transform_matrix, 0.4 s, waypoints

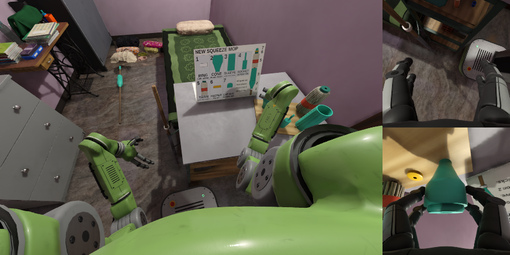R 516 -597 900, 50 -50 -71, 71 71 -1, 72, tips 18 -45 147, 18 43 146, -18 41 146, -18 -44 146. L 388 172 800, 14 -39 -91, -95 -32 -1, 126, tips 18 74 147, 18 -74 147, -18 -74 147, -18 74 147. Base. Camera 98 -17 1459, 50 -12 -86, -23 -97 0
right matrix: -0.502 0.709 0.496 0.516 0.498 0.705 -0.504 -0.597 -0.707 -0.006 -0.707 0.900; gripper: 0.072; thumb: 0.018 -0.045 0.147; index: 0.018 0.043 0.146; middle: -0.018 0.041 0.146; ring: -0.018 -0.044 0.146
left matrix: 0.286 -0.949 0.137 0.388 -0.863 -0.317 -0.393 0.172 0.416 -0.006 -0.909 0.800; gripper: 0.126; thumb: 0.018 0.074 0.147; index: 0.018 -0.074 0.147; middle: -0.018 -0.074 0.147; ring: -0.018 0.074 0.147
base: 0.000 0.000 0.000

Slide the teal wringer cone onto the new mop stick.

right matrix: -0.504 0.706 0.498 0.517 0.496 0.709 -0.502 -0.594 -0.707 -0.006 -0.707 0.964; gripper: 0.057; thumb: 0.018 -0.028 0.145; index: 0.018 0.017 0.142; middle: -0.018 0.016 0.142; ring: -0.018 -0.016 0.142
left matrix: 0.285 -0.949 0.138 0.388 -0.863 -0.317 -0.394 0.172 0.417 -0.007 -0.909 0.800
